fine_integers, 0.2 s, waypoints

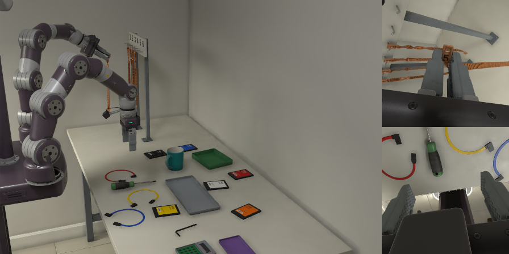R 413 -27 221, 0 0 -100, 0 -100 0, 94. L 441 468 492, 81 9 -58, -53 -29 -79, 12. Base. Camera -11 -1696 923, 36 87 -34, 92 -38 1
41250,-2668,22137,31401,3,-24,9400,44059,46792,49164,-19242,13507,-9116,1236,0,0,0

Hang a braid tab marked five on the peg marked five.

41241,-2663,22142,31397,2,-21,9400,45399,48368,49282,-20749,11318,-10611,36,-22,8,5
